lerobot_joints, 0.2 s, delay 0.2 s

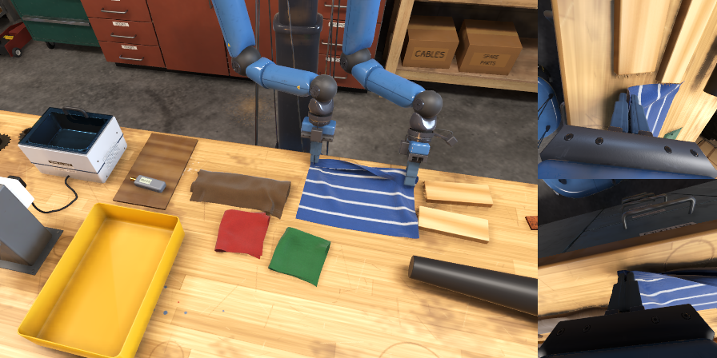R joints -55 9 97 -16 -97 57, 381 111 909, 31 -3 -95, 9 100 0, 2. L joints 37 -8 112 20 -81 -132, 437 392 908, 51 -4 -86, 86 -8 51, 7. Torso joints 760. Camera 1181 131 1799, -61 -13 -78, -16 99 -4
{"right_j1.pos": -55.1, "right_j2.pos": 8.7, "right_j3.pos": 97.1, "right_j4.pos": -15.6, "right_j5.pos": -96.7, "right_j6.pos": 57.3, "right_grip.pos": 3, "left_j1.pos": 37.3, "left_j2.pos": -7.6, "left_j3.pos": 111.5, "left_j4.pos": 20.3, "left_j5.pos": -80.6, "left_j6.pos": -131.7, "left_grip.pos": 7, "t1.pos": 759.7}

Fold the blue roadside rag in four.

{"right_j1.pos": -56.4, "right_j2.pos": 7.8, "right_j3.pos": 96.6, "right_j4.pos": -14.6, "right_j5.pos": -96.9, "right_j6.pos": 59.0, "right_grip.pos": 0, "left_j1.pos": 39.0, "left_j2.pos": -9.1, "left_j3.pos": 111.9, "left_j4.pos": 21.0, "left_j5.pos": -80.3, "left_j6.pos": -133.7, "left_grip.pos": 7, "t1.pos": 759.6}
